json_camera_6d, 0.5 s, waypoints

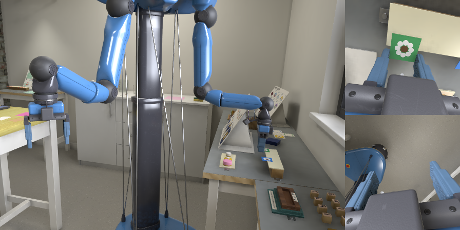R -386 83 831, -4 97 22, -89 7 -46, 94. L 446 165 1344, -4 98 22, -24 20 -95, 46. Base. Camera 1318, 4 -97 -22
{"right": {"position": [-0.386, 0.083, 0.831], "rotation": [0.464, 0.215, -0.860, -0.885, 0.070, -0.460], "gripper": 0.094}, "left": {"position": [0.446, 0.165, 1.344], "rotation": [0.969, 0.091, -0.231, -0.245, 0.200, -0.949], "gripper": 0.046}, "base": [0.000, 0.000, 0.000]}

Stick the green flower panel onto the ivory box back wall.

{"right": {"position": [-0.386, 0.082, 0.831], "rotation": [0.464, 0.214, -0.860, -0.885, 0.070, -0.460], "gripper": 0.094}, "left": {"position": [0.451, 0.131, 1.334], "rotation": [0.969, 0.091, -0.231, -0.245, 0.200, -0.949], "gripper": 0.042}, "base": [0.000, 0.000, 0.000]}
